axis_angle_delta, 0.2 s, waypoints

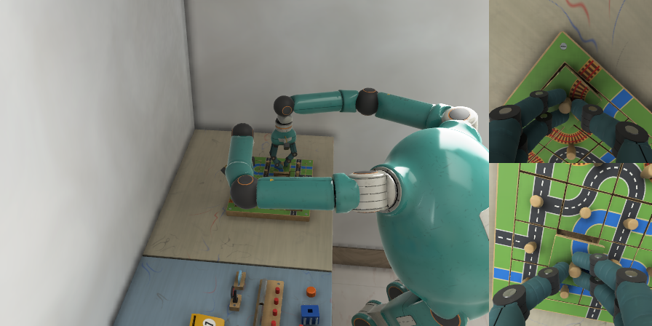R 578 57 68, -1 0 -100, 56 83 0, 2, tips 0 -9 146, 12 10 147, -12 10 147. L 562 266 51, 0 2 -100, 98 -21 0, 2, tips 0 9 146, 12 -13 147, -12 -9 147. Base. Camera -578 1251 1199, 62 -54 -56, -67 -74 -2

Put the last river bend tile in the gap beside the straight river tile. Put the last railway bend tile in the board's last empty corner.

right position: 0.0 0.1 -1.7; rotation: 0.87 -0.13 0.48 0.1; gripper: 0.0; thumb: 0.0 0.4 -0.2; index: 0.0 -0.4 -0.1; middle: 0.0 -0.2 -0.1
left position: 0.0 -0.1 -0.1; rotation: -0.35 -0.56 -0.75 0.2; gripper: 0.0; thumb: 0.0 -0.3 -0.1; index: 0.0 0.4 -0.1; middle: 0.0 0.0 -0.1
base: 0.0 0.0 0.0
